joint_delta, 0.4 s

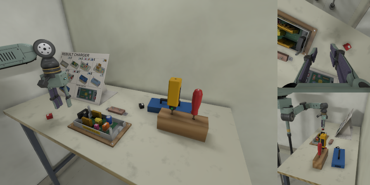R joints -95 96 77 121 77 97 127, 560 221 893, 0 -2 -100, -43 90 -2, 40. Torso joints 619. Base. Camera 274 -333 1182, 80 42 -43, 46 -89 -3

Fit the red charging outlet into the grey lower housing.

R413493542445539479334500 B500500500
